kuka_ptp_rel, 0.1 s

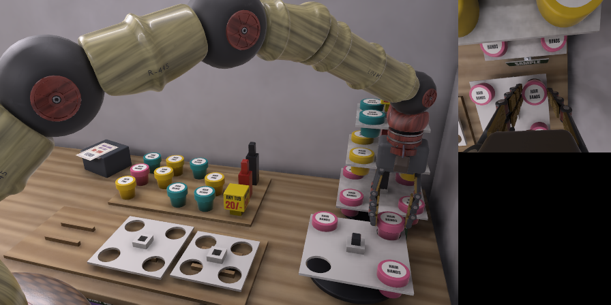R joints 36 51 17 50 0 62 -42, 665 -468 111, 0 0 -100, 10 -99 0, 56. Torso joints 259. Base. Camera -122 -487 618, 80 42 -43, 45 -89 -4

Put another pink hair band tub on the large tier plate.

PTP_REL {A1 0.00, A2 0.38, A3 0.11, A4 -0.14, A5 0.00, A6 -0.36, A7 0.00}
GRIP(52.8)
